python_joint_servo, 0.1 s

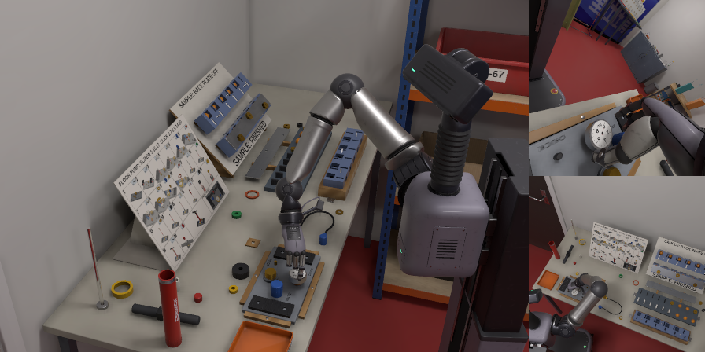R joints 139 36 15 123 -2 -29 -105, 360 -92 73, -1 0 -100, -14 99 0, 42, tips 12 2 104, 12 77 105, 5 36 62, -8 34 55. Torso joints 702. Base. Camera 400 1149 1126, 3 -85 -53, -100 -4 0
arm.servo_j([2.419, 0.621, 0.253, 2.143, -0.042, -0.505, -1.824])
arm.gripper.move(0.042)
arm.move_thumb(0.012, 0.002, 0.104)
arm.move_index(0.012, 0.077, 0.105)
arm.move_middle(0.005, 0.036, 0.062)
arm.move_ring(-0.008, 0.034, 0.055)
torso.move(0.702)
base.move(0.000, 0.000, 0.000)

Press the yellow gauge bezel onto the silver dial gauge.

arm.servo_j([2.460, 0.619, 0.247, 2.152, -0.039, -0.530, -1.807])
arm.move_thumb(0.012, 0.001, 0.104)
